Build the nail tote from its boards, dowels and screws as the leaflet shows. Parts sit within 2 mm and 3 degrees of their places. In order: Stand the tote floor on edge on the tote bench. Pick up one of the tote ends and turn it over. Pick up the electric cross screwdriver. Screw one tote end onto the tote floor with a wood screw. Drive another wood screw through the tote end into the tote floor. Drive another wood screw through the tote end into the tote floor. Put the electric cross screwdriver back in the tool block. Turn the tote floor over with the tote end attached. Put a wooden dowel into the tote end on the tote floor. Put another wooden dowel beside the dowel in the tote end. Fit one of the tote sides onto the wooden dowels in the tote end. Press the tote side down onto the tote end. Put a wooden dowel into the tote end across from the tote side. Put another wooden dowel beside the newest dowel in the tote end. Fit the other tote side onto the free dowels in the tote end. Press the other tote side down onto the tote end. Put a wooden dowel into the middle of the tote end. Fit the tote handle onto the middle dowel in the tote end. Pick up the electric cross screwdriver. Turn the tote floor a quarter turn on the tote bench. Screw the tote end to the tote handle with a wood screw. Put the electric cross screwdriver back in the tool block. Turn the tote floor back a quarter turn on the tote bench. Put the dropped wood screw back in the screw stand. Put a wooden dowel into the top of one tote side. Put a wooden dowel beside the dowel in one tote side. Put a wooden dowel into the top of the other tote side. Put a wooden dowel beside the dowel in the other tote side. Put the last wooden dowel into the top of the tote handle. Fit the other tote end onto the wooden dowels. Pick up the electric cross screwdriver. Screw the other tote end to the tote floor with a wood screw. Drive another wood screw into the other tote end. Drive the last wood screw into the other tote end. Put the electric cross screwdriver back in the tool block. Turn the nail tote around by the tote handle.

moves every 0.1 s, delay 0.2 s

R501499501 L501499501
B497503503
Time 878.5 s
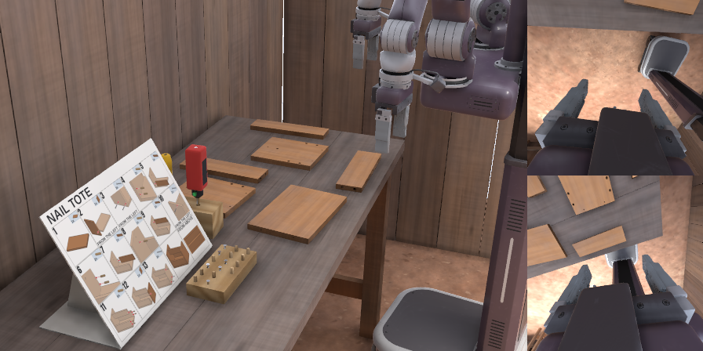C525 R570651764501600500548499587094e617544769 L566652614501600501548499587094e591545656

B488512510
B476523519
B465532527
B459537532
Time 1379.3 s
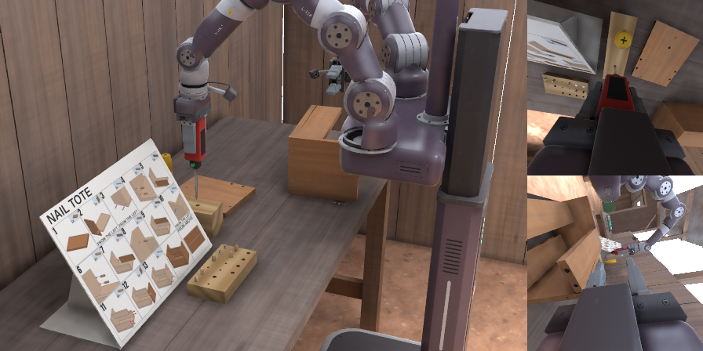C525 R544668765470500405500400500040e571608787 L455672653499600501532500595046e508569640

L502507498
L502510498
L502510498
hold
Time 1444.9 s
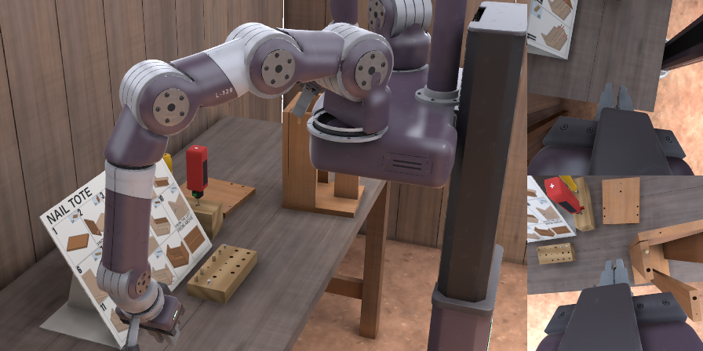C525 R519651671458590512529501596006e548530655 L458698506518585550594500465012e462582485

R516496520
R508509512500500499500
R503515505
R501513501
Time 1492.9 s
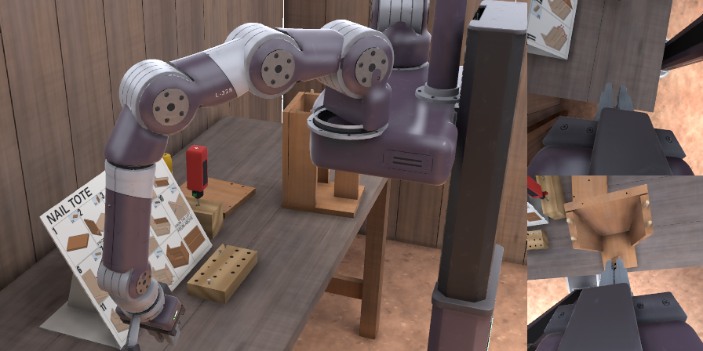C525 R547652693458590512528501596006e571532672 L458698506518585550594500465012e462582485

R500504500
hold
hold
hold
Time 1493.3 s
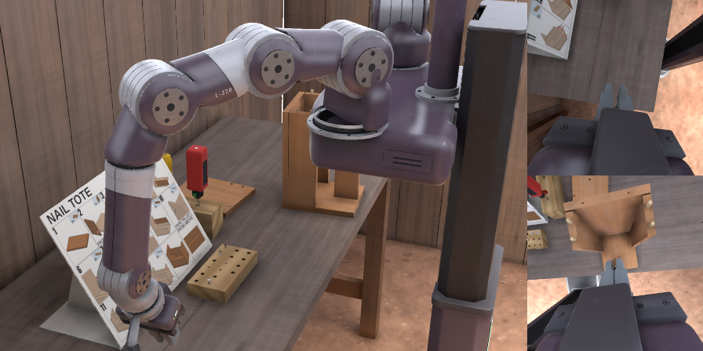C525 R547654693458590512528500596006e570533673 L458698506518585550594500465012e462582485

R501503500
R501505500
R501506500
R501507500
R501507499
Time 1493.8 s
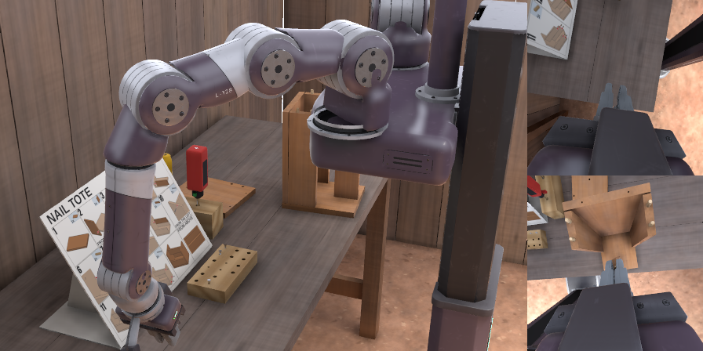C525 R547654693458590512528500596006e571535674 L458698506518585550594500465012e462582485

hold
R501503500499500499500
R501501500499500499510
R501501499499500499508
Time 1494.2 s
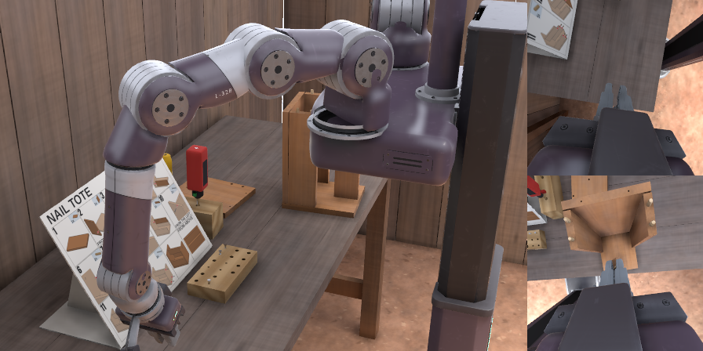C525 R547655693458590512528500596006e571535674 L458698506518585550594500465012e462582485

hold
hold
R501500500
hold
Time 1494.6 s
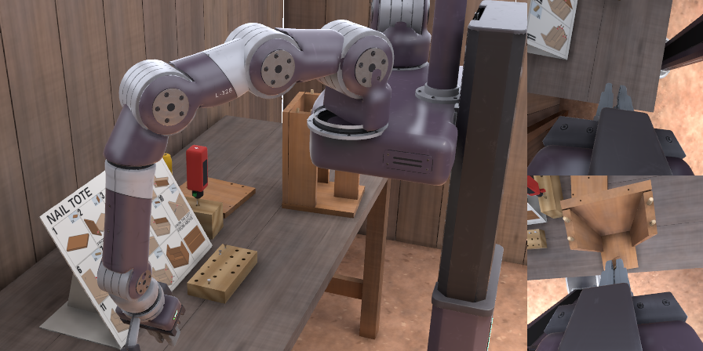C525 R547656693459590511528501596006e570535674 L458698506518585550594500465012e462582485

R501498500
R502492499
R503486498501500499500
R502487498
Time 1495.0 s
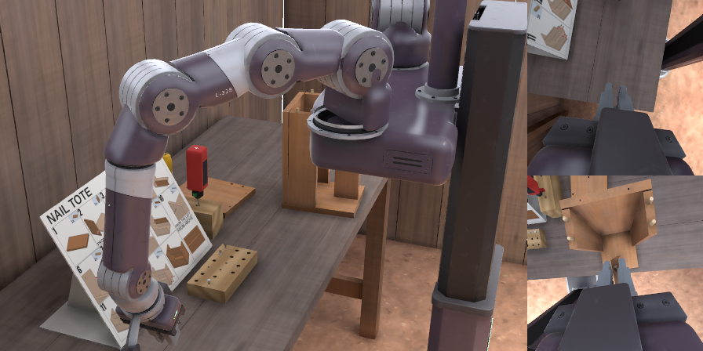C525 R547655693459591511528501596014e570534673 L458698506518585550594500465012e462582485

R501491499
hold
hold
hold
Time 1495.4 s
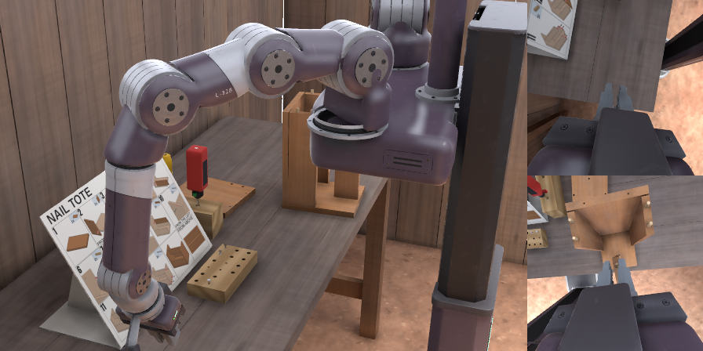C525 R547651693460591512528500596014e570530671 L458698506518585550594500465012e462582485

R501499500500500501486
hold
hold
hold
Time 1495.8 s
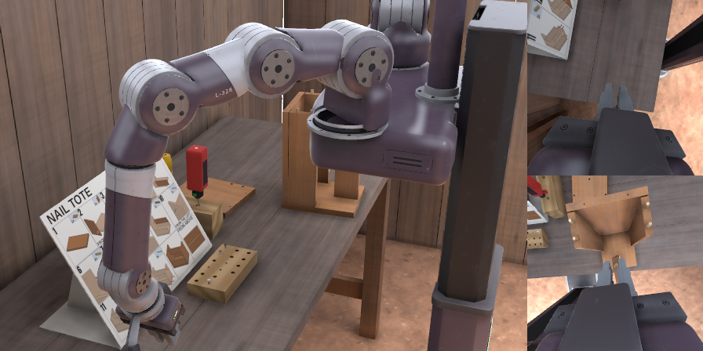C525 R547651693459591512528500596000e570530671 L458698506518585550594500465012e462582485

R501501500
R501504500
R501507500
R500508500
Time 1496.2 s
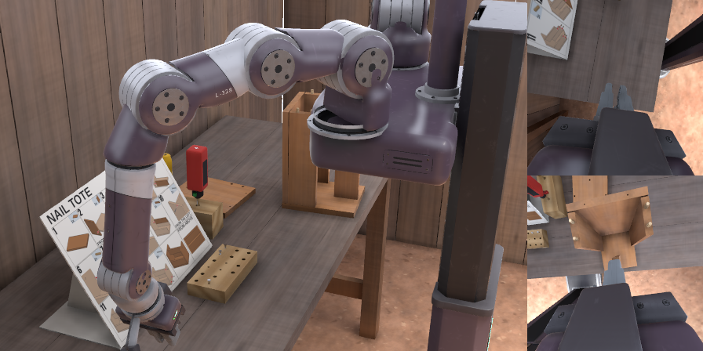C525 R547651693459590512528500596000e571531672 L458698506518585550594500465012e462582485

R500507499
R501507499
R501510500
R501513500499500499500
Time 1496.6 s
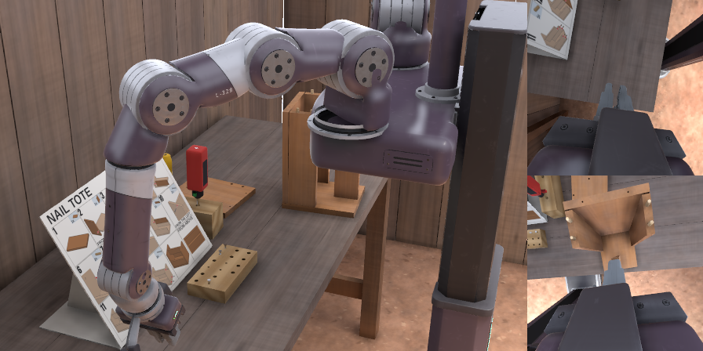C525 R547653693459590512528499596000e571533673 L458698506518585550594500465012e462582485

R500515500
R500516500
R500517500
R500516500
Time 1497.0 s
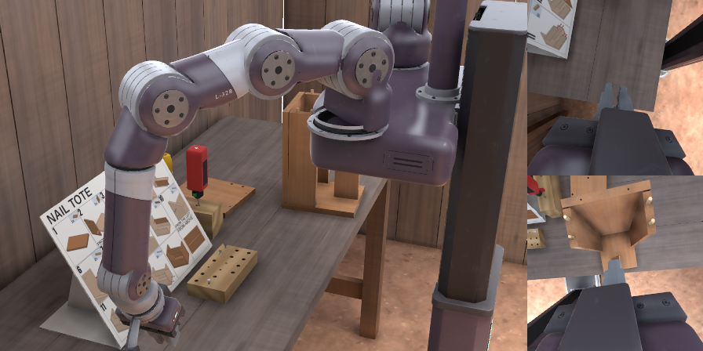C525 R548655693459590513528499596000e571535674 L458698505518585550594500465012e462582485

hold
hold
R500512500
hold
hold
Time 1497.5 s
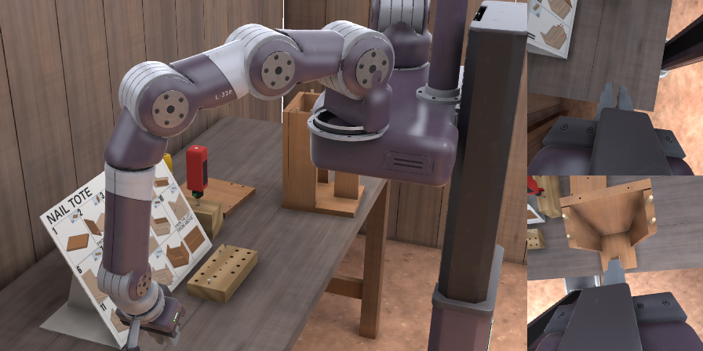C525 R548656693458590513528499596000e571536674 L458698505518585550594500465012e462582485

hold
R499506500
R498500501
R494489502500498499500
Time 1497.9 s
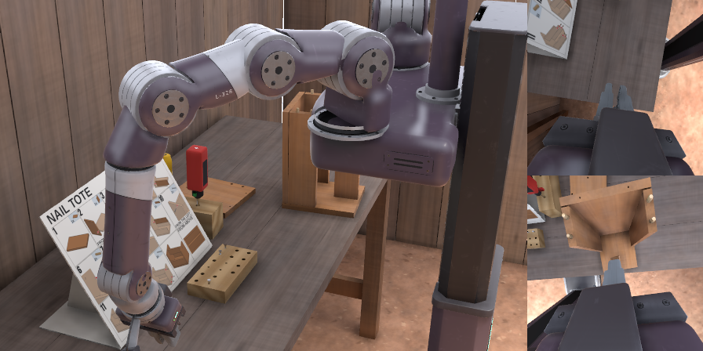C525 R548656693459590513528499596000e571536674 L458698505518585550594500465012e462582485

R488479503503497499500
R475481505507494498500
R461489509511491497500
R450499515515488494500
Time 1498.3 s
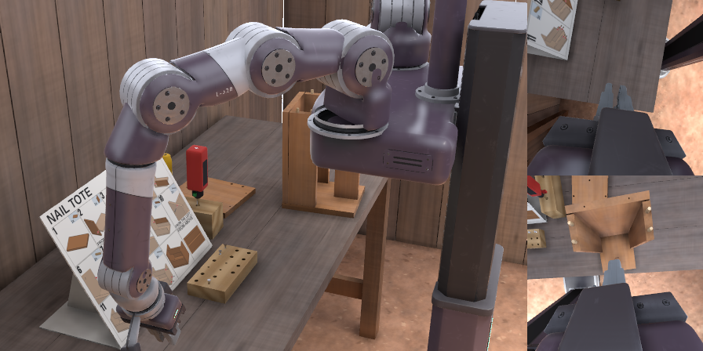C525 R542650695460590515523495597000e566530670 L458698506518585550594500465012e462582485

R445506521519486492500
R445509524521485489500
R448509522520486487500
R450511510513487487500
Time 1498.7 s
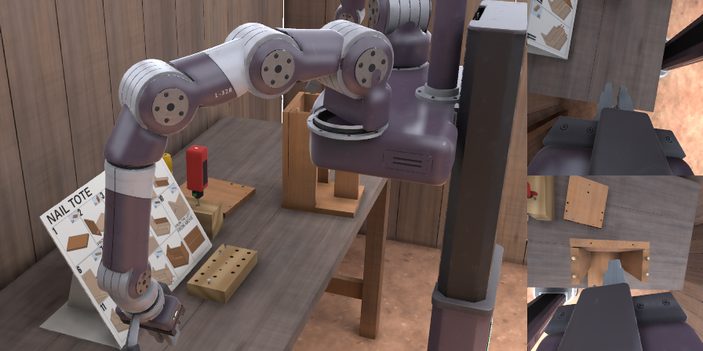C525 R520652702466589530503469595000e548535663 L458698506518585550594500465012e462582485

R452514496506488489500
R457516484498489491500
R462518476492490492500
R465518475490491493500
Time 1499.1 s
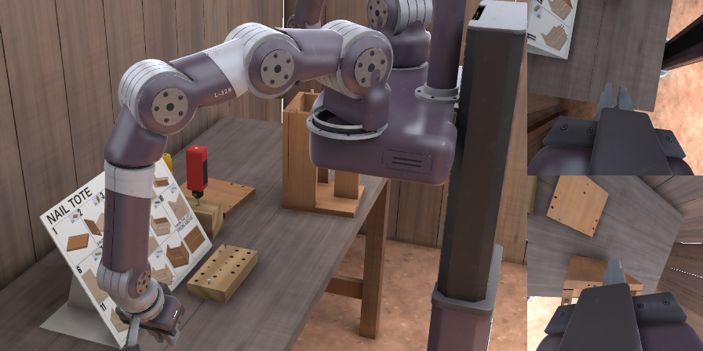C525 R500658702475591534480461590000e535546654 L458698506518585550594500465012e462581485

R466518474490492493500
R466518473489492492500
R462518471489492491500
R457518470489492491500
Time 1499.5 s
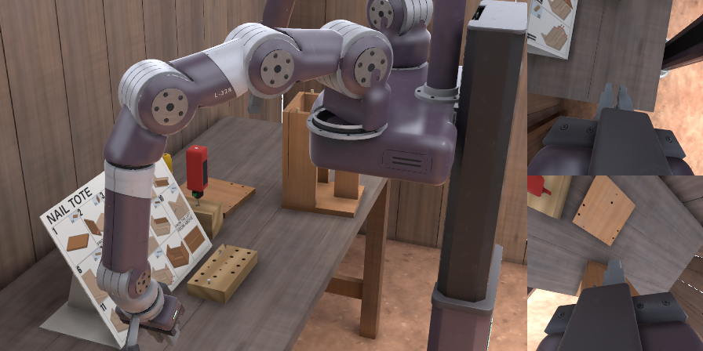C525 R485665691483597518465477591000e520549656 L458698506518585550594500465012e462582485

R454517473490493491500
R454515477491494491500
R464511485494496494500
R476507492496497497500
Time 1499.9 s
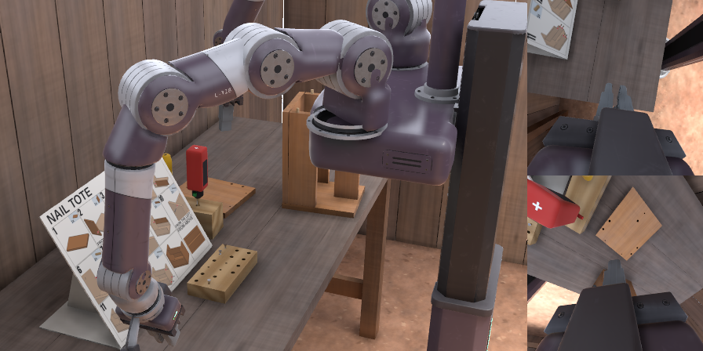C525 R467673679497600503454495589000e506561653 L458698506518585550594500465012e462581485

R488503496498498499500
R497500499
hold
R501499501
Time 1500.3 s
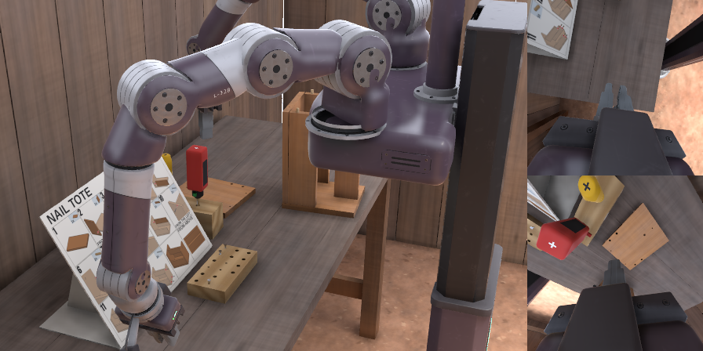C525 R460675677500600500451500587000e502567651 L458698506518585550594500465012e462581485

hold
hold
hold
R502500501
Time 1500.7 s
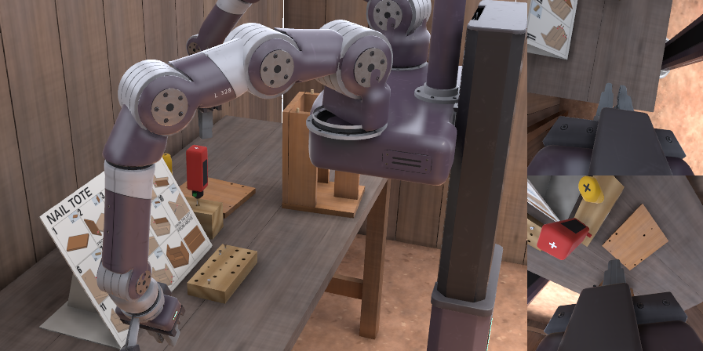C525 R460675677500600500451500587000e502567651 L458698506518585550594500465012e462582485

hold
R501499501
R501499501
hold
B500499501
B500491507
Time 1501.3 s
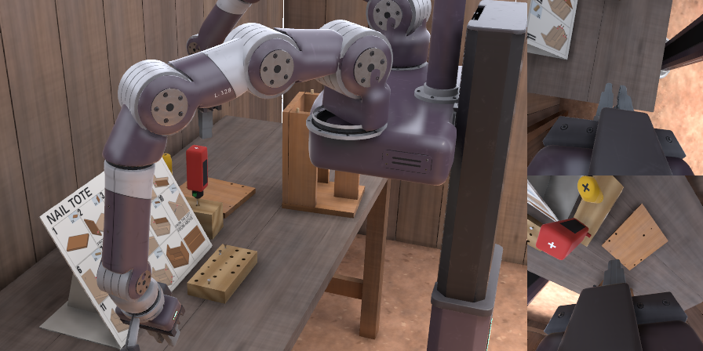C525 R460675677500600500451500587000e502567652 L458698506518585550594500465012e462582485

B501478516
B502464527
B503452536
B504443543
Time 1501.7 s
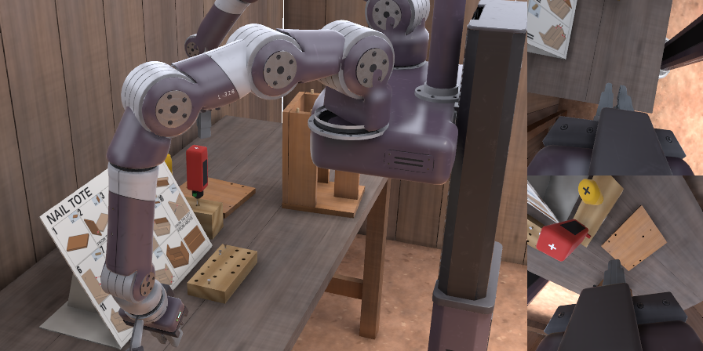C525 R458674678500600500449500586000e501568657 L461699507517584551595500468012e468581488

B505438547
B505436548
B505438547
B504443544
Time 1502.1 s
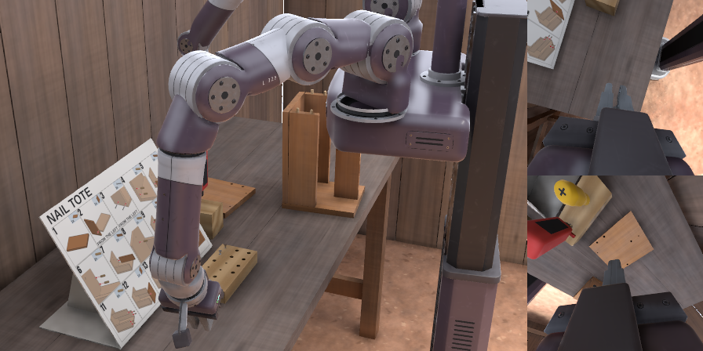C525 R451675689500600500438500579000e495568672 L476698520510585552598500480012e485581501

B504451538
B503461529
B502474520
B500488510
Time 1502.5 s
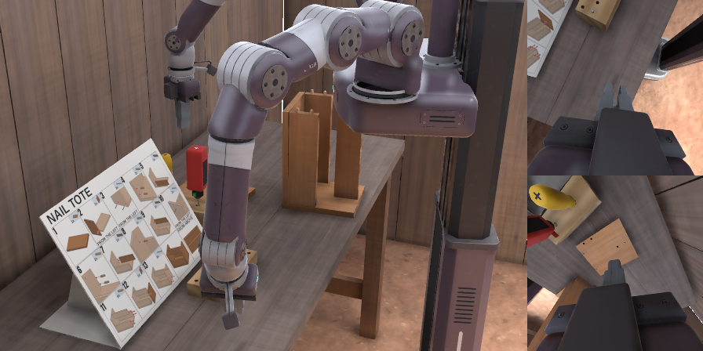C525 R442675697500600500429500571000e489568684 L487698532504585553600500492012e498582513

B498492507
B495484513
B492470525
B489456535
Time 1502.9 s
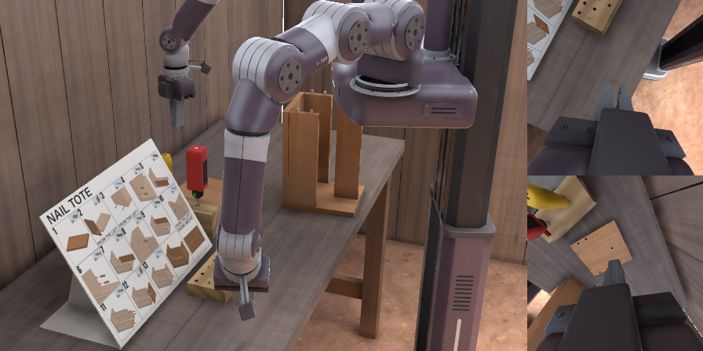C525 R439675697500600500427500568000e488567687 L491699534502585553600500496012e503582516

B488446542
B487440546
B486438549
B486440549
